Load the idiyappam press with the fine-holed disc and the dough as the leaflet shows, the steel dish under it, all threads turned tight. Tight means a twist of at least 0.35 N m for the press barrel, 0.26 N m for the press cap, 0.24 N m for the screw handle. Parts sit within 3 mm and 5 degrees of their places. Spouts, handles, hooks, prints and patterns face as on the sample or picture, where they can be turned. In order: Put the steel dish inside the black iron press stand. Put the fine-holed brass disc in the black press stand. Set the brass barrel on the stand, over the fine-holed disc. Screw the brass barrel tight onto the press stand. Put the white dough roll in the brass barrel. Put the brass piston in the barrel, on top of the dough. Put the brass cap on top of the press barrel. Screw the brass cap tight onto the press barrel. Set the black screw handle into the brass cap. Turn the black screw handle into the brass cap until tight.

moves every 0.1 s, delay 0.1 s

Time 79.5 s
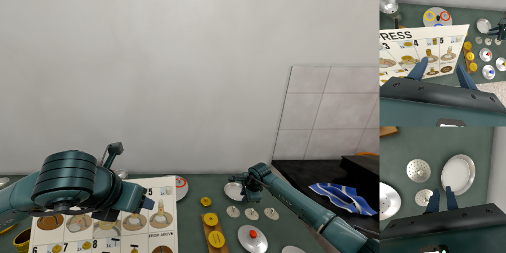C520 R563634381500591541499459591017e592588289 L465580322514582556597500477070e391570284

hold
R498510505
R497520510
R498521510
R499515508
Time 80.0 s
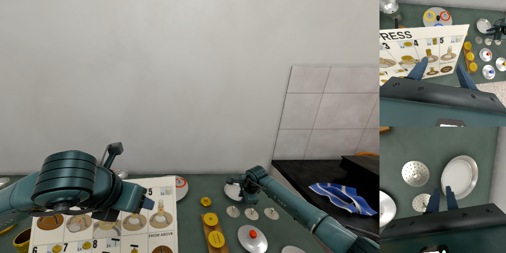C520 R562641384500591541499459591017e588589291 L465580322514582556597500477070e391570284

R500509505
R500505503
hold
R500500500
R500500500500500500483
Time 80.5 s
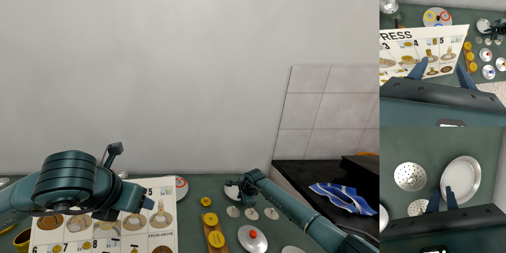C519 R562643386499591541499459591017e586590292 L465580322514582556597500477070e391570284

hold
R500500500
hold
hold
hold
R500490500 L511501499500501500500e508494508
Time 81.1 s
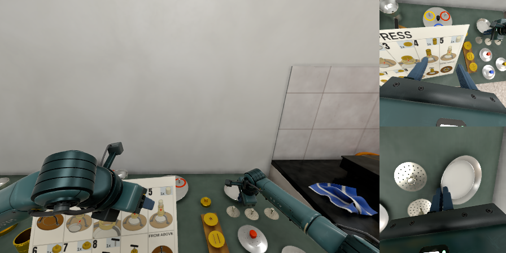C519 R562643386499591541499459591004e586590292 L465580322514582556597500477070e391570284

R500479499 L524503498499502500500e515488516
R501467497e509494499 L535508497498503501500e522485522
R501460493 L540515497498503501500e530492524
R500456487 L540524497498503500500
R501455481 L538530496499503500500
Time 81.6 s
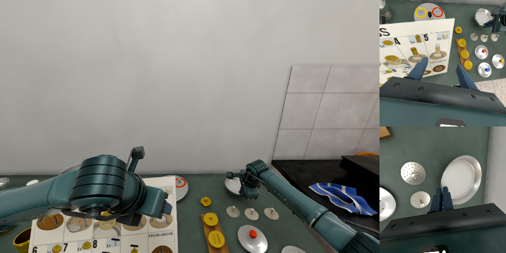C520 R562628383500591541499459591004e592586291 L481585321515583554596500473070e404566295

R500455478 L536534496499503500500
R500455478 L535535497498503500500
R500455478 L534535497498503500500
R501455478 L534535497499503500500
R501457479 L534535497499503500500
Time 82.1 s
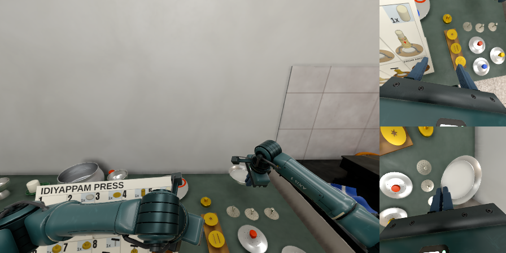C520 R562603371500591542499458591004e601579289 L500604319517585550595500468070e421577299

R500461481e506489500 L534535497499503500500
R500470485e502493501 L534535497499503500500
R500480490 L534535497499503500500
R500491495 L532533497499503500500
L529530498499502500500
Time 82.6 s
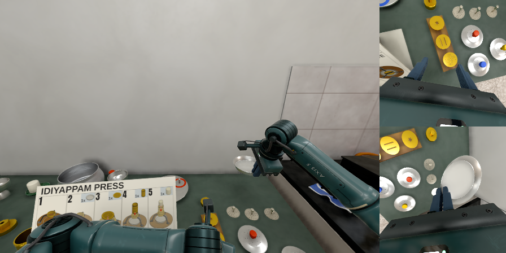C519 R562587363499591541499459591004e603575289 L519624318519586547593500463070e436586299

L522522498499502500500
L515514498
L507507499
hold
hold
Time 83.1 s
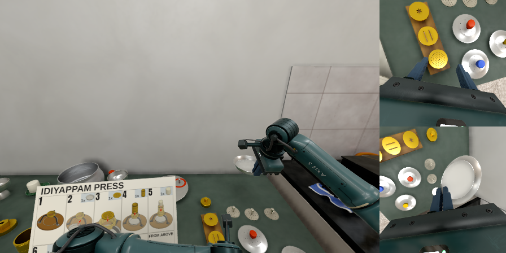C519 R562587363499591541499459591004e603575289 L528633318519587546592500461070e443589297

hold
hold
L497505504
L495511507
L496516509
L498518509
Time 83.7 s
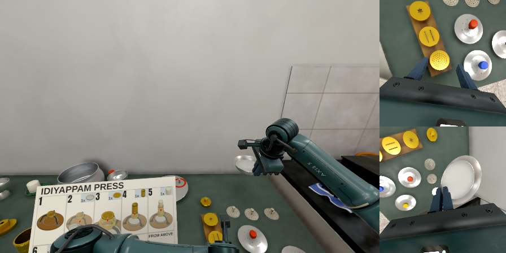C520 R562587363499591541499459591004e603575289 L526636320520587546592500461070e441590297

L500515508
L501510506
L502506503
L501504502
hold
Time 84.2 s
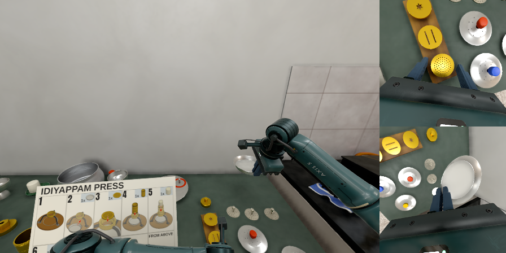C520 R562587363499591541499459591004e603575289 L526643323519587546592500461070e441592296

hold
L500500499500500500495
hold
L500500500500500500495
L500500500500500500495
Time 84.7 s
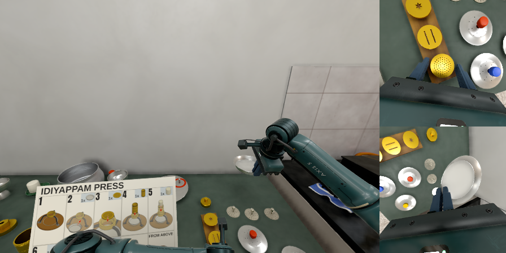C519 R562587363499591541499459591004e603575289 L526643323519587546592500461063e441592296

L500500500500500500495
L500500500500500500495
L500500500500500500495
hold
L500500500500500500495
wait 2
L500489500
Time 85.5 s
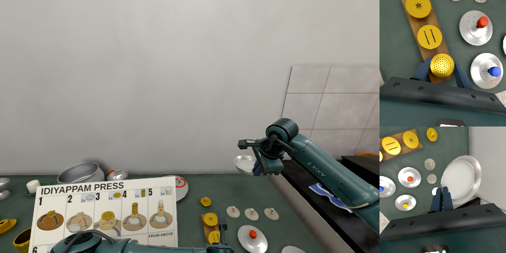C520 R562587363499591541499459591004e603575289 L526643323519587546592500461057e441592296

L498478500
R500499500 L491468498
L482462496500501500500
L473461493
L467463491e469481505
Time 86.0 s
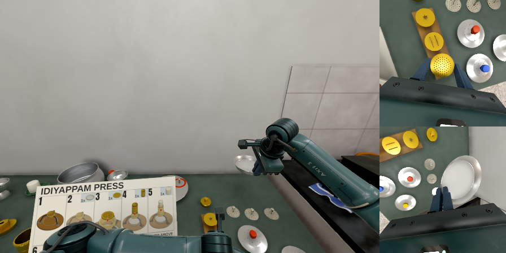C520 R562587363499591541499459591004e603575289 L521628321520586546592500460057e434585299

L464464492
L464464493
L464464495500501501500
L463464499
L463464503499501500500
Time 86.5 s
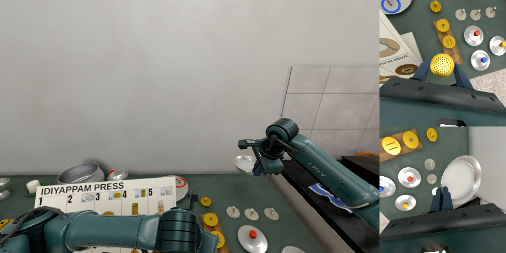C520 R562587363499591541499459591004e603575289 L502608317521586546591500459057e416575298

L463464506499501500500
L464464510500501501500
L465465514
L466466518
L467467519500501500500
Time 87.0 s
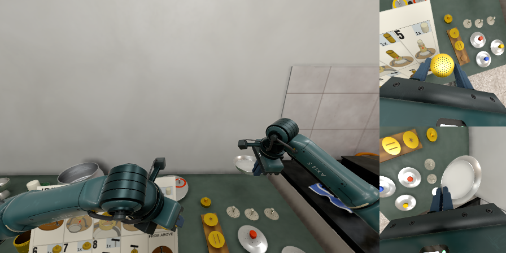C519 R562587363499591541499459591004e603575289 L482588322522587545590500457057e399564292

L468468519
L470470517
L477477513500500501500
L485485509
L493492505
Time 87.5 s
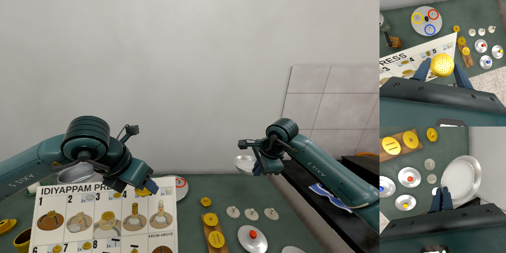C519 R563587363499591541499459591004e603575289 L467572330522587544590500456057e390557286

hold
L500500500
hold
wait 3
B500502500
B500504501
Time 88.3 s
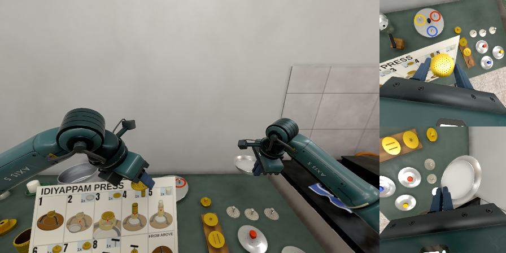C520 R562587363499591541499459591004e603575289 L466571331522587545590500456057e390557286

B500506501
B501508502
B501510502
B501511503
B501513503
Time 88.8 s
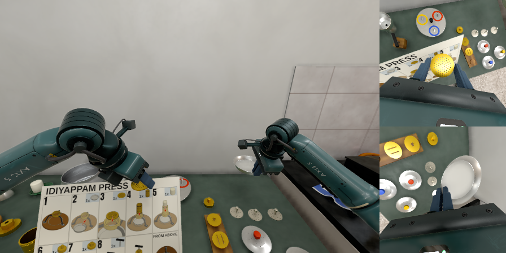C520 R562587363499591541499459591004e602575289 L466571331522587544590500456057e389557286

B501515503
B501517503
B502519504
B502521504
B502522505
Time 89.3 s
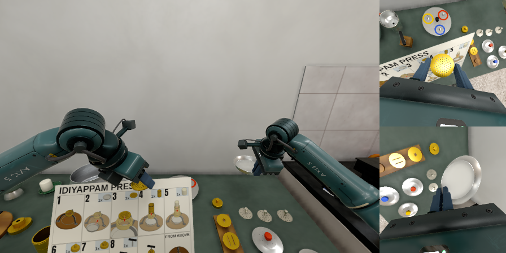C519 R562587363499591541499459591004e602575289 L466571331522587545590500456057e389557286

B501524505
B501525505
B502527505
B503528506
B502530507
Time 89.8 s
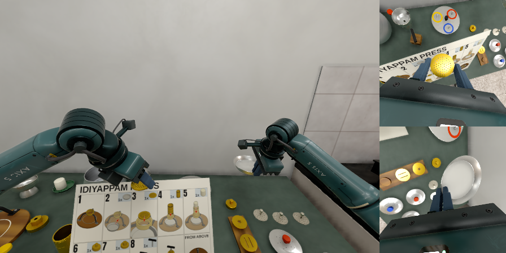C519 R562587363499591541499459591004e601575290 L466571331522587545590500456057e388557286

B502531507
B502532507
B503533507
B503535507
B502536507
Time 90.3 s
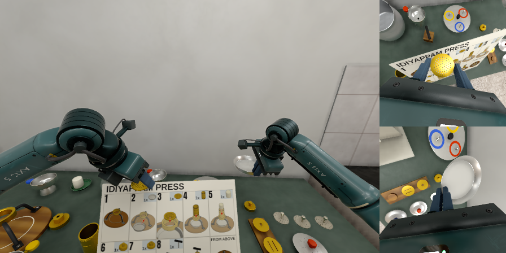C520 R562587363499591541499459591004e601575290 L466571331522587545590500456057e388557286

B502536507
B503537508
B503538508
B503539508
B503539508
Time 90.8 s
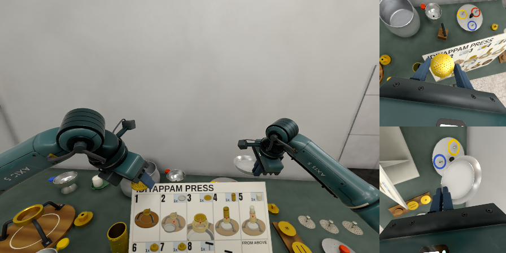C520 R562587363499591541499459591004e601575289 L466571331522587544590500456057e388557286

B503539509
B502540509
B502540508
B503540508
B503541508
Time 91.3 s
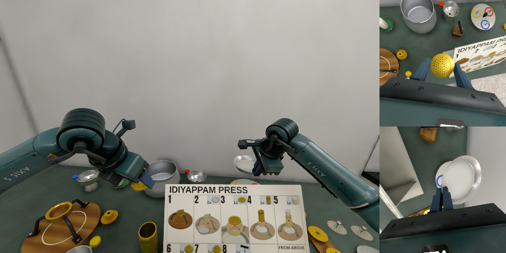C519 R563587363499591541499459591004e601575290 L466571331522587545590500456057e388557286

B503541509
B503540509
B503540508
B503540508
B503539508
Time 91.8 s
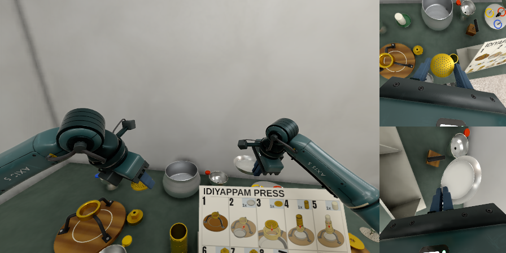C520 R562587363499591541499459591004e600575290 L466571331522587545590500456057e388557286

B503539508
B502538508
B502538508
B503537508
B503536508
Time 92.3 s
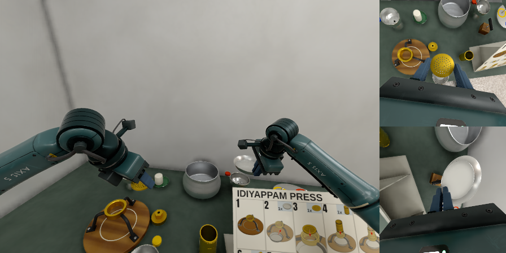C519 R562587363499591541499459591004e601575290 L466571331522587545590500456057e388557286

B502535508
B502534507
B503533507
B503532506
B502531506
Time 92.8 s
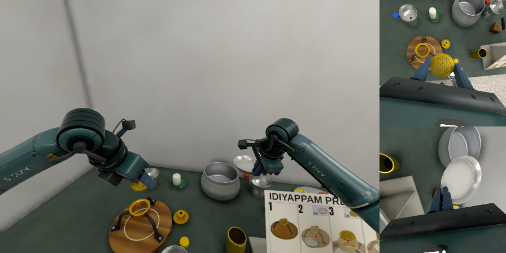C519 R562587363499591541499459591004e601575290 L466571331522587545590500456057e388557286

B502529506
B502527506
B502526506
B502525505
B502524505
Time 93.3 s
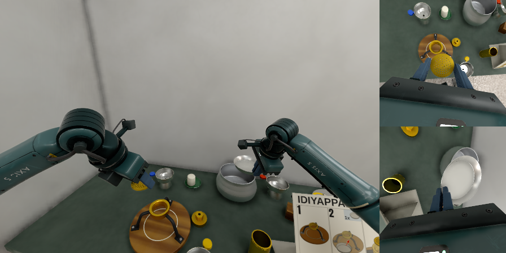C520 R562587363499591541499459591004e601575289 L466571331522587544590500456057e389557286

B501522505
B501520504
B501518503
B501516503
B501514503
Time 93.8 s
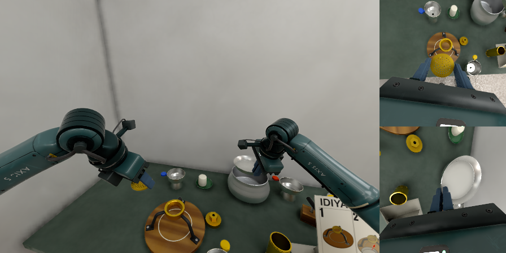C520 R563587363499591541499459591004e602575289 L466571331522587545590500456057e389557286

B501513503
B501511503
B501509502
B501507501
B501505501
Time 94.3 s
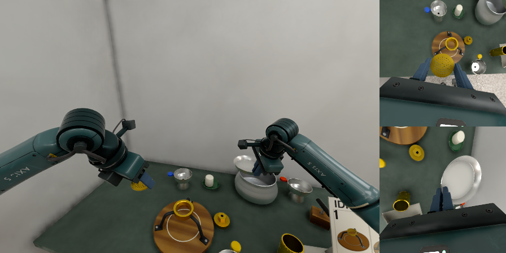C520 R563587363499591541499459591004e603575289 L466571331522587545590500456057e390557286

B500503501
hold
hold
hold
hold
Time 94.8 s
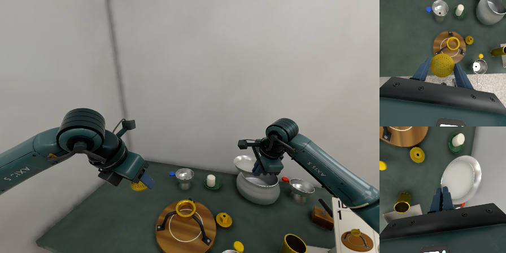C519 R562587363499591541499459591004e603575289 L466571331522587545590500456057e390557286

hold
R494499492
R486499483e504498498
R478500474e506495497
R472499467500501500500e507490498
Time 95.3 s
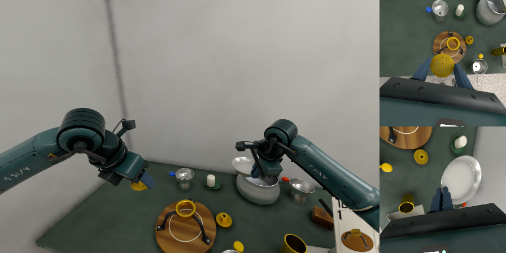C520 R557587356499591541499459591004e604574288 L466571331522587544590500456057e390557286

R469499463e509483499
R468500461e506479502
R468501461e501477505
R467502462500501500500e495479509
R465505463e488482513
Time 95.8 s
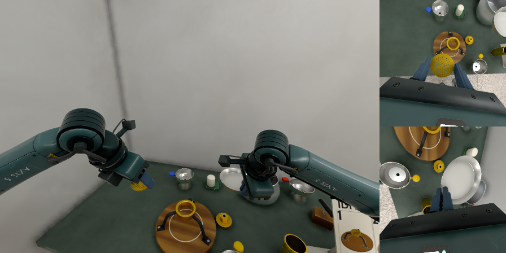C519 R539588336500591542501458591004e606564290 L466571331522587545590500456057e390557286

R464509464e484481515
R465513467499500500500e478485517
R464517469499501500500e473490519
R464522473e467495519
R464525476e465504517
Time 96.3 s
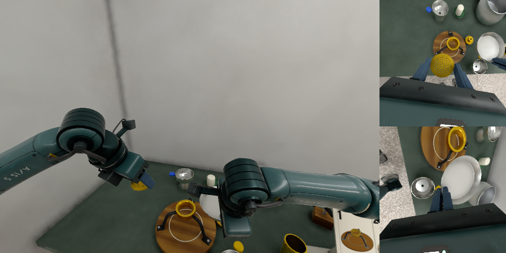C519 R520596318501591541502459591004e593556300 L466571331522587544590500456057e390557286

R465529480500501500500e463504516
R467533484e463506513
R468536488e464516509
R469538491e466523505
R471540494500501501500e469524502
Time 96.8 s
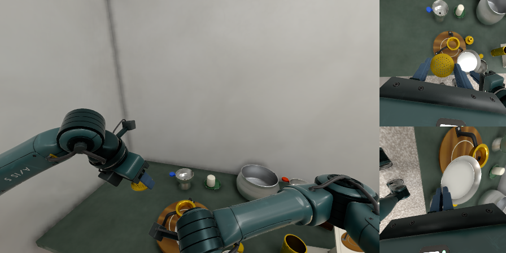C520 R501615310502591541502459591004e573564306 L466572331522587544590500456057e390557286

R472541497
R474540498
R477537499501500500500
R482528500
R488519500
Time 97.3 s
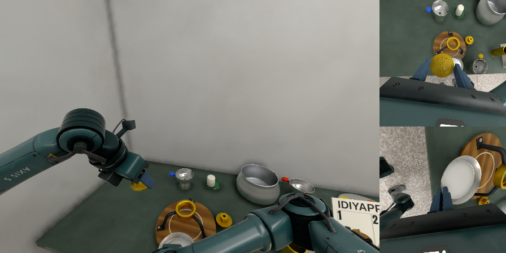C520 R488635309502591542503458591004e559575305 L466571331522587545590500456057e390557286

R494509500
hold
R501499500500501500500
hold
R500500500
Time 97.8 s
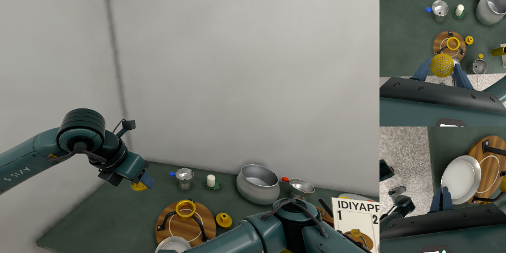C520 R487638309502591542504458591004e557577304 L466571331522587545590500456057e390557286

R500500501
R503500510
R506501520
R508502529500500501500
R509501534
R510501536501500501500
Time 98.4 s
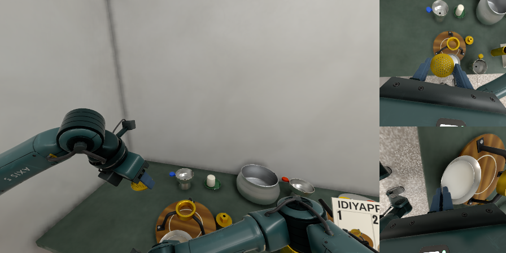C520 R490638319502591542504458591004e562575305 L466571331522587545590500456057e390557286

R509502535
R510502536
R510501535500500501500
R508501528
R505501520
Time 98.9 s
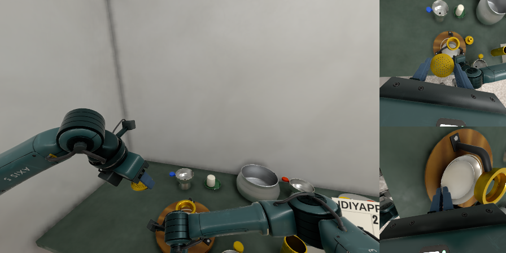C520 R495639338501591542505458591004e567572305 L466571331522587545590500456057e390557286

R503500511
hold
hold
hold
R500502500501500500500
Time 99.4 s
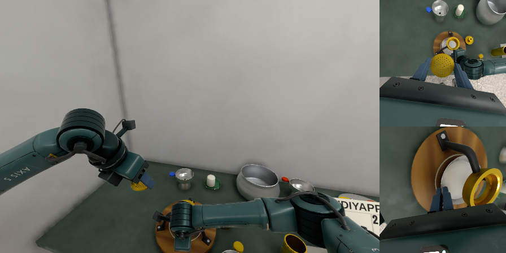C519 R496639342500591542505458591004e567572305 L466571331522587545590500456057e390557286

R500505500501500500510
R499504500501500500509
hold
R500501499
hold
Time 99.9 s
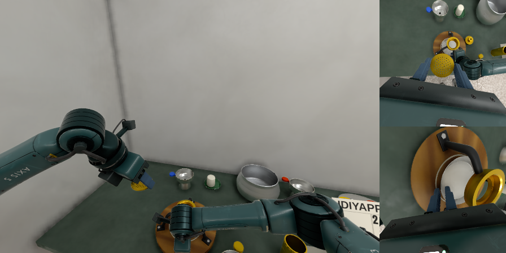C519 R496641342500590543505457590013e567573305 L466571331522587545590500456057e390557286

hold
hold
R500490495
R500481488500500500519
R496478475
R496480465500502501500
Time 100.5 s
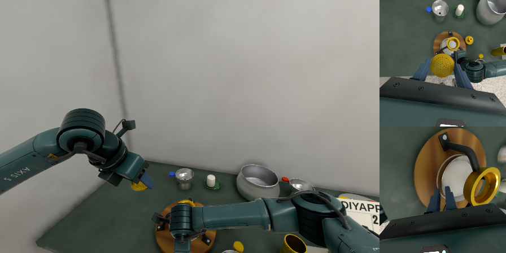C519 R496636338500590543505457590022e568571305 L466571331522587545590500456057e390557286

R509477470501512505500
R526473483501524509500
R536470495502530512500
R541469502503532514500 L501501501
R543468506503532514500 L504507503500498500500
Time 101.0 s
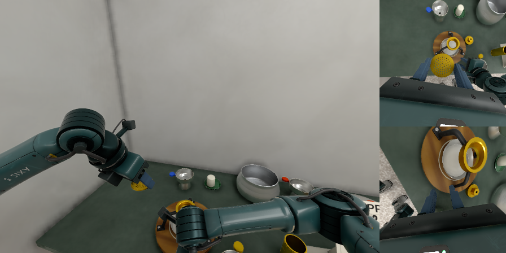C520 R506621328502589546542458580032e582569302 L466571331522587545590500456057e390557286

R543468506503531514500 L509514507499495500500
R542468507503531514500 L515523512499491500500
R542468507503532515500 L520530516499489500500
R542468506504531515500 L523534517500488500500
R542468505504531515500 L523535518500487500500
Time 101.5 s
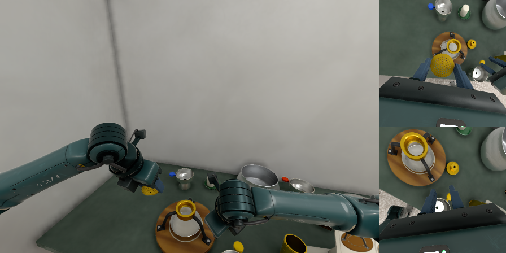C520 R530603331504587549589475537032e602565293 L473583337515588546595500469057e400563293

R541468506504531515500e531488478 L523536518500487500500
R541468507504531515500 L524536519501487500500
R541468506504530516500 L524535519501487500500
R542468506505530516500 L523535518501487500500
R542467506505530516500 L522533517501488500500
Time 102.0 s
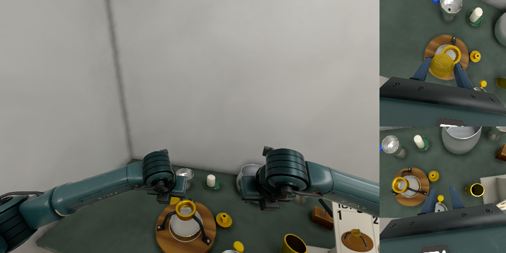C520 R552585334507585553598504480032e617559280 L486603348503588548600500494057e417572300

R541467506505530517500 L520530516502489499500
R540469506505528517500 L515523512502492499500
R537472505505526515500 L509515507501495500500
R528478504504520511500 L504506504
R519485503503513508500 L501502501
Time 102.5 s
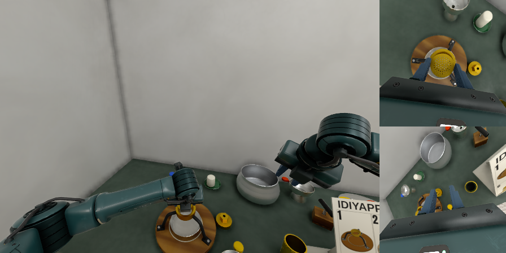C519 R574569336510582556569535437032e625555268 L494616354495587550600501509057e427577301

R509492502501507504500 L500500500
R503498500
hold
hold
L500505503499499500500
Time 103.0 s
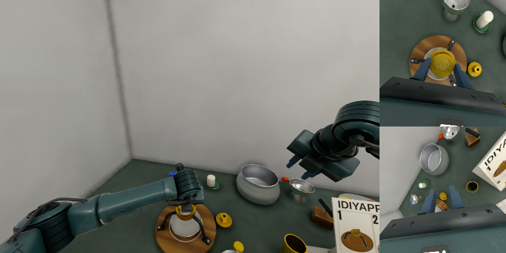C519 R578566337511582556561539431032e626555267 L494616354495587550600500509057e427577301

L500511506498499500500
L500512505
L500509502
L500506501
L500505500500499500510
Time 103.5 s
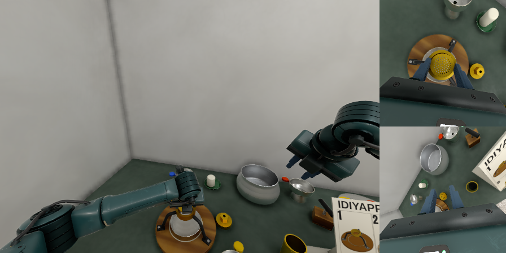C519 R578566337511582556562539432032e626555267 L494621356495587548599500510057e429578301

hold
hold
hold
hold
hold
L500492496
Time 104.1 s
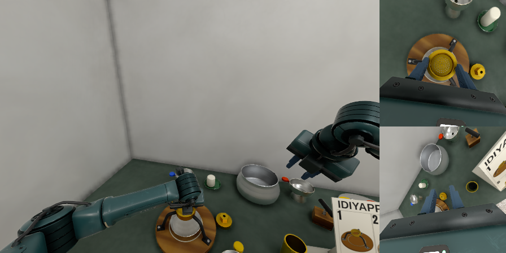C519 R577566337511582556562539432032e626555267 L494622356494587548599501511067e429579301

L500482490500501500510
L500474480500506500500
L500471471500511499500
L499470465501516499500
L498471462502520499500
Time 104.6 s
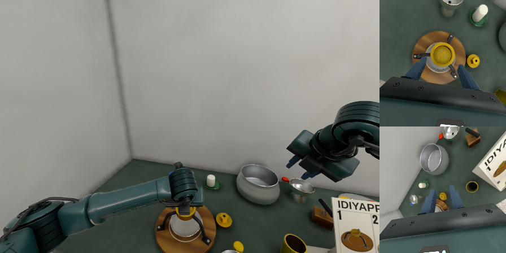C519 R577566337511582556562539432032e626555267 L494608344503587549600499496077e421575300

L497472460502521499500
L498472460503521499500
L498473462504520499500
L498476465504518499500
L498482474503514500500
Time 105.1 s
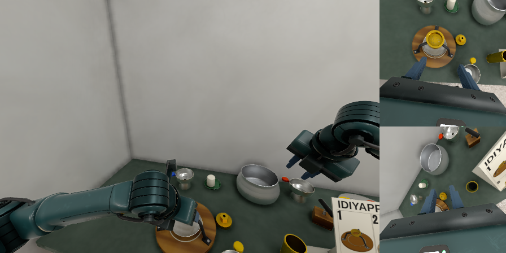C519 R577566337511582556562539432032e626555267 L493593323523583550591499459077e409570297

L499488483502509500500
L500494492501505500500
hold
L501500500
hold
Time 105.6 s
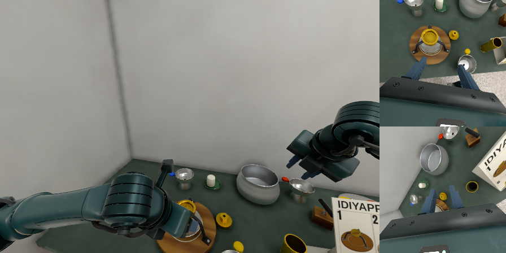C519 R578566337511582556562539432032e626555267 L493590319528582550587500451077e407568296

L500500500
B500498500
B500495500
B501491500
B501487500
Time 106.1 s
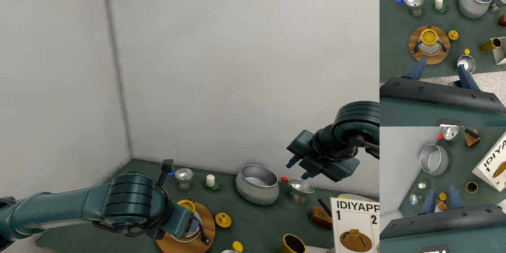C519 R578566337511582556562539432032e626555267 L493590319528582550587500451077e407568296

B501483500
B501480500
B502477500
B502474500
B502472499
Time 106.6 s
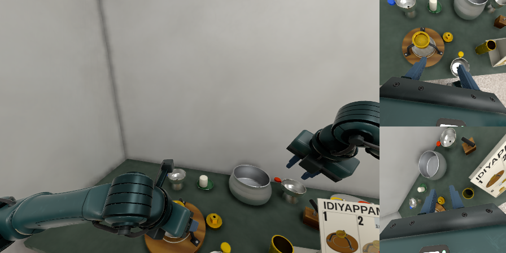C520 R578566337511582556562539432032e626555267 L493590319528582550587500451077e407568296

B502470499
B502467500
B502465500
B502464500
B503463500
